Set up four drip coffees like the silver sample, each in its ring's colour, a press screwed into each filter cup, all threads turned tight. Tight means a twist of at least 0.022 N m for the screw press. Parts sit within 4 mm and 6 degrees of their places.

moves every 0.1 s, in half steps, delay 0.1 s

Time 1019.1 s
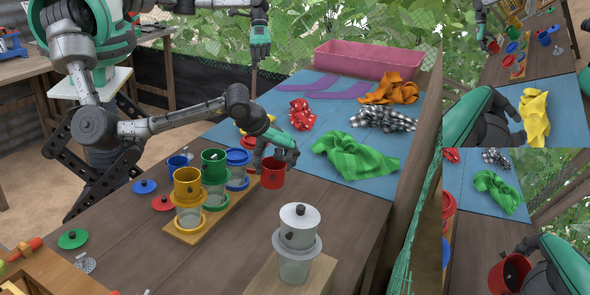C530 R533622444500600499593500538057t515509624i524580625m506582625r490541557l478541551e431595439 L531606583500600500506500600005t515468624i515439625m506456574r490460566l479461560e463561648

R493466603501478502500
R486468603502478499500
R480468601502478499500
R478472601501478502500
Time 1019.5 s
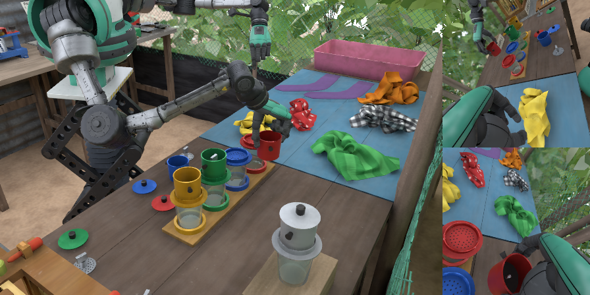C530 R531615467500600499585500552057t515509624i524580625m506582625r490542556l478541551e434596442 L531606584500600500506500600005t515468624i515439625m506456574r490460566l479461560e463560648

R476476602501476502500
R479490588501478502500
R483512566500484500500
R490520540500490500500
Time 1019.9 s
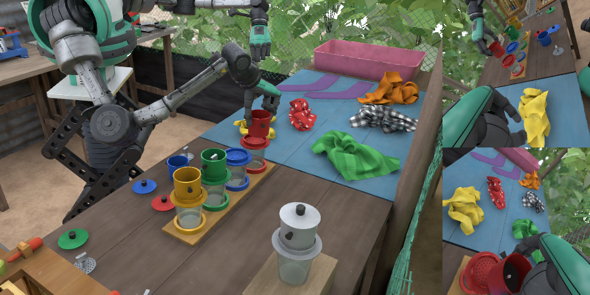C530 R526611488500600499575501566057t515509624i524580625m506582625r490542556l478541551e438598447 L531606584500600500506500600005t515468624i515439625m506456574r490460566l479461560e463560648

R495512518
hold
hold
hold
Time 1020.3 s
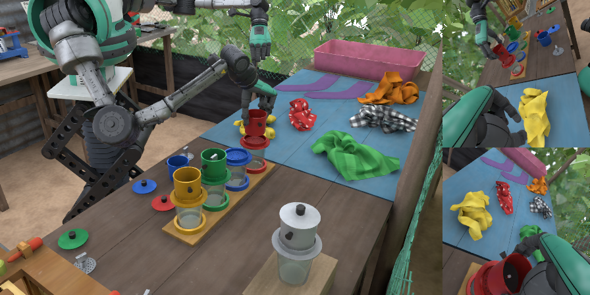C530 R525613493500600499572501569057t515509624i524580625m506582625r490542556l478541551e438599448 L531606583500600500506500600005t515468624i515439625m506456574r490460566l479461560e463561648

hold
R501510497502500499500
R499522496
R501528497
R499526498
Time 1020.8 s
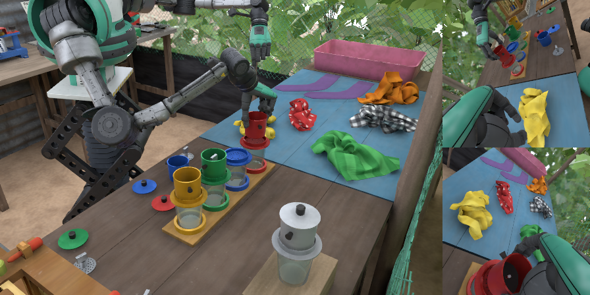C530 R525616493500600500572500569057t515509624i524580625m506582625r490542556l478541551e436600448 L531606584500600500506500600005t515468624i515439625m506456574r490460566l479461560e463561648

R498520501
R500514500t500510500i499495500m500495500r500501500
R500510500t500503500i500498500m500498500
Rt500499500i500501500m500501500r500499500
